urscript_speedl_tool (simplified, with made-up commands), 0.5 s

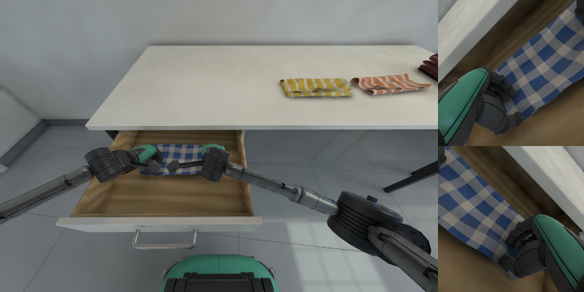R -36 477 281, 0 100 3, -12 -3 99, 19, tips 16 30 124, 21 64 124, 4 65 124, -12 62 122, -28 63 109. L -233 479 277, 0 100 2, -10 2 -99, 29, tips 15 -25 124, 21 -68 125, 4 -68 125, -12 -69 122, -28 -71 110. Base. Head 0 35. Camera 1152, 0 79 62, 100 0 0

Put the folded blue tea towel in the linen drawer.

right: speedl(in_tool([-0.001, 0.002, 0.000, 0.00, 0.00, 0.00]), a=5)
right: rq_move(198)
right: set_thumb([-0.002, -0.003, 0.000])
right: set_index([0.000, 0.003, 0.003])
right: set_middle([0.000, 0.000, 0.000])
right: set_ring([0.000, -0.002, 0.000])
right: set_little([0.000, -0.002, 0.000])
left: speedl(in_tool([-0.001, -0.002, 0.000, 0.00, 0.00, 0.00]), a=5)
left: rq_move(197)
left: set_thumb([0.000, -0.005, 0.000])
left: set_index([0.000, 0.008, 0.000])
left: set_middle([0.000, 0.006, -0.002])
left: set_ring([0.000, 0.011, -0.001])
left: set_little([0.000, 0.010, 0.000])
set_base([0.000, 0.000, 0.000])
set_head([0.00, 0.00])
